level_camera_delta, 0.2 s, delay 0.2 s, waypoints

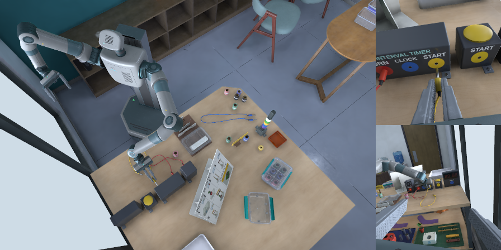R -908 1477 904, 64 21 -74, -76 33 -56, 128. L -270 1730 353, 44 68 -59, -80 0 -60, 13. Base. Camera 1786, -2 91 41, 100 2 0

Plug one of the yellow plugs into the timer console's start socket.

R500500500500500500500 L515500480500500499487 B500500500
